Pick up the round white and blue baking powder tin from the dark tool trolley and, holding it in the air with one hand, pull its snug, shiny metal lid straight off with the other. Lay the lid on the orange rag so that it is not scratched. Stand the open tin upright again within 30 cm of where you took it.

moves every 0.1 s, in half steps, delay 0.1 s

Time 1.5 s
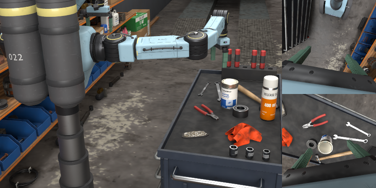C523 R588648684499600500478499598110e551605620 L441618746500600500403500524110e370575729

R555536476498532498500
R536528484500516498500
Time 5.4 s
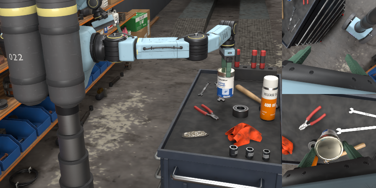C523 R595658682500600500498500600085e551607619 L457630729533594489407530480110e363584734

R412488511 L550530449463460466500
R412496511 L548528449459462467500
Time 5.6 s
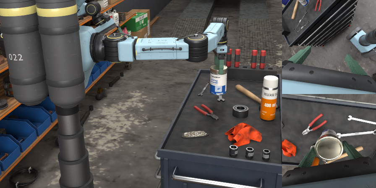C523 R586655682501600500498500600085e550607615 L463633723547587485416538461110e362589735

R412496511 L546528449457466469500e495544508
R410496510 L548530449455468471500
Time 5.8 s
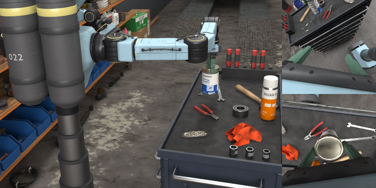C523 R574654684501600500498500600085e550607613 L469637716563575480431541439110e360595736

R412494511 L548530451453470471500
R429496508 L539530458460478476500
